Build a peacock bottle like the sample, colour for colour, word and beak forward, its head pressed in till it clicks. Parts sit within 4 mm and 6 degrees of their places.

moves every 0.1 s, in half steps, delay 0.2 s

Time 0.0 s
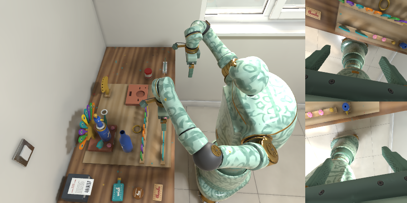C554 R540707458500600501501499600110e564682518 L503704376499600500500500600110e537664314

hold
R503496500 L503496500
R503490500e506488499 L503488500e506484502
R503480500e510474500 L503480500e512472504
R503472500e513466499 L504470501e512466504
R503464500e513460499 L503464500e512462504
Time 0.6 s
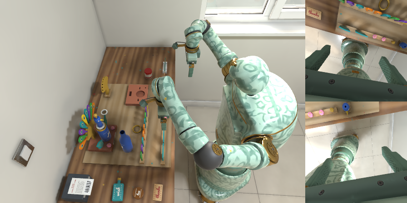C554 R540704457501600501501499600110e565679518 L503701376499600500500500600110e539661314

R502456501e514454498 L500458500e513456506
R503450500e514450498 L502452501e514452508
R501448498e513446495 L503448500e510458507
R500450500500500503500e512448496 L501450498e508460506
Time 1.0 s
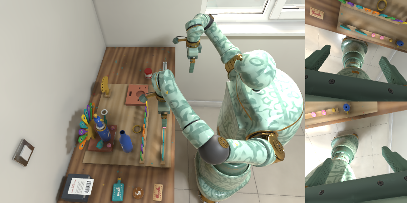C554 R541693457501600501501499600110e568669517 L503690376499600500500500600110e542651316

R500454500e511452498 L501454498e510458507
R500458500500500500500e510452497 L500456500e513452506
R501454498e510450497 L500454500e510456507
R501454498e510452497 L500454500e508458506
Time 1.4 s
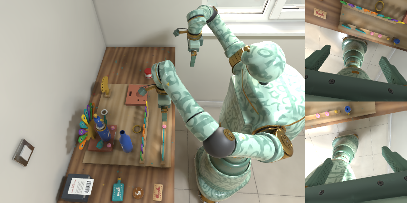C554 R540683458500600501501499600110e570658516 L503680376499600500500500600110e544641317

R500456500e510452497 L500456500e510454507
R502456501e508454499 L502458501e511454505
R502454501e508452499 L502456501e509456504
R500454500e508452499 L501454498e508456503
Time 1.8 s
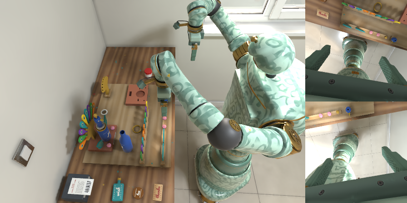C554 R541673458500600501501499600110e572647516 L503670376499600500500500600110e545632319

R501456498e507452497 L501454498e507456505
R501456498e507454497 L500456500e508456506
R500456500e507454497 L500458500e508454506
R500454500e507452497 L500456500e507458505
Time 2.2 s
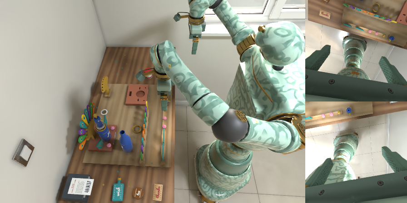C554 R540664457500600501501499600110e573636515 L503661376499600500500500600110e547622320

R500456500e507452497 L500456500e505458503
R500456500e506454499 L500456500e505456503
R501456498e504454498 L500456500e505456503
R501456498e504454498 L500456500e505456503
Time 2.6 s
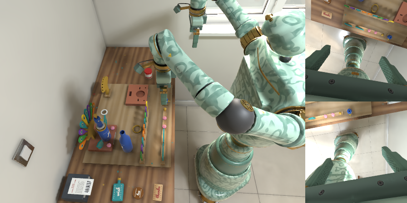C554 R540654458500600501501499600110e575625515 L503652376499600500500500600110e548612321

R500458500e506454499 L500456500e503456502
R500456500e506454499 L501456498e503458502
R500456500e504454498 L501458498e503458502
R500464500e503458500 L500464500e503460500
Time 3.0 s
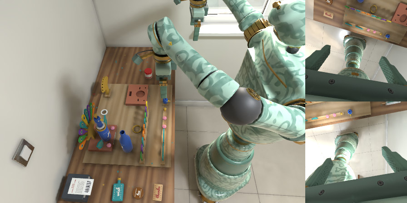C554 R540645457500600501501499600110e576615514 L503642376499600500500500600110e549602322

R500472500e503466502 L500472500e501466498
R500480500e502476501 L500480500e501476498
Re501486498
hold
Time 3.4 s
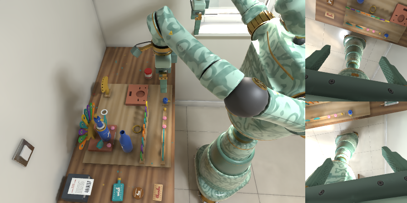C554 R540639457500600501500499600110e576607515 L503636376499600500500500600110e549595322

hold
hold
R503496500 L503496500
hold
B501499503
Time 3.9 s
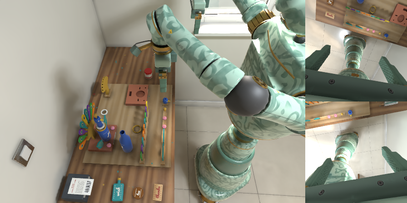C554 R540638457500600501501499600110e576607514 L503636376499600500500500600110e549595322

B502496510
B505492521
R499500502 B508488533
B511485543
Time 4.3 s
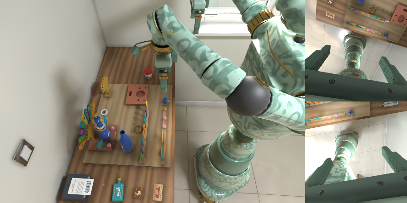C554 R538638457500600501498499600110e571607515 L503635374499600500498500600110e550595321

B513482552
B515479560
B517477566
B518475571
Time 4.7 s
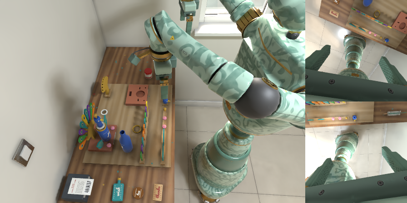C554 R524638452500600501484499599110e547607513 L501635365499600500484500599110e556595319

B519474575
B520473577
B520473576
B519474574
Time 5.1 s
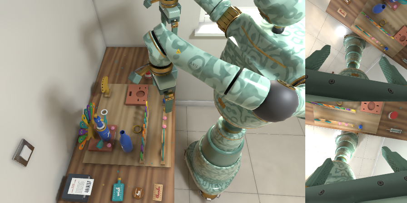C554 R503638438500600501460499592110e513607505 L502635348499600499460500591110e566595317

B518476571
B517477566
B516479560
B513482552
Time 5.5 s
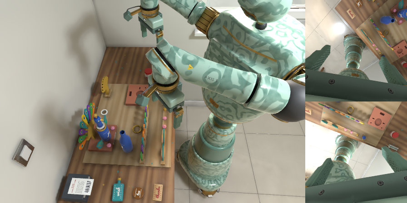C554 R488638423500600501443499582110e482607489 L505635335499600499443500582110e575595318

B510485542
B508488532
R506498502500500500500 B505492521
B502497510
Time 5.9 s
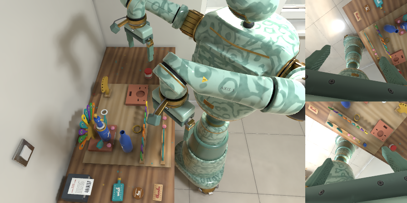C554 R479638411500600501431499573110e465607476 L509636326500600499431500572110e581595319

hold
hold
R502498501
hold
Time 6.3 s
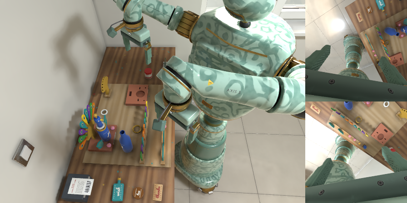C554 R479638408500600501429499571110e463607474 L511635324499600499429500570110e582595319

hold
hold
hold
hold
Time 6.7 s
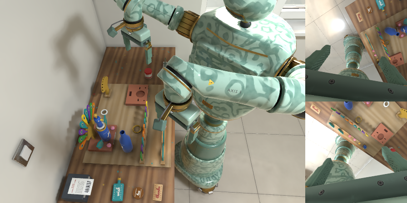C554 R478638408500600501429499571110e463607474 L510635324500600499429500570110e582595319

hold
R500502500501502498500
R502506497500506497500
R502508494501510496500
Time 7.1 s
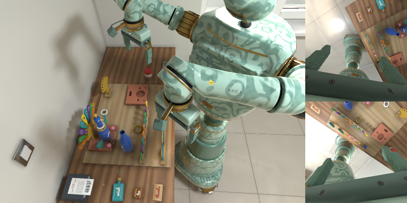C554 R478638408500600501430499571110e463607474 L511635324499600499429500570110e582595319

R503512492500514493500
R504516491501518491500
R502518490502520490500
R505522486503524485500
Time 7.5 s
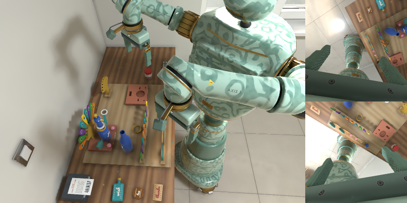C554 R479641407505600501438502578110e462609473 L511635324499600499429500570110e582595319

R508526486504528483500
R508530486507532483500e486534485
R507534483508536481500e486538485
R508536481509540480500e488540486
